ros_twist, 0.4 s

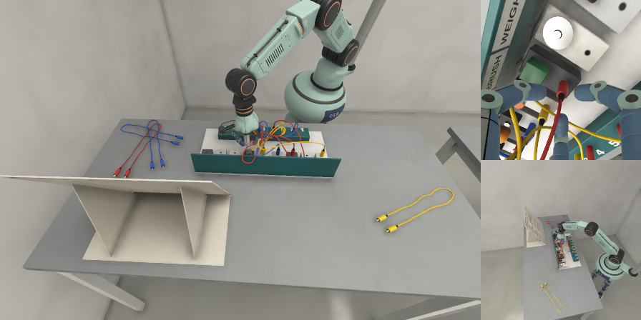R 129 -593 83, 11 5 -99, -83 55 -6, 36, tips 0 -27 141, 22 13 141, -22 13 141. Base. Camera 644 -931 688, -58 34 -74, 52 85 -2

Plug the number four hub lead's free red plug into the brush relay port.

twist: {linear: {x: -0.010, y: -0.004, z: 0.134}, angular: {x: 0.00, y: 0.02, z: 0.00}}
gripper: {position: 0.073}
thumb: {thumb_x: 0.000, thumb_y: -0.010, thumb_z: 0.000}
index: {index_x: 0.004, index_y: 0.001, index_z: 0.000}
middle: {middle_x: -0.023, middle_y: 0.012, middle_z: 0.001}
cmd_vel: {linear: {x: 0.000, y: 0.000}, angular: {z: 0.000}}
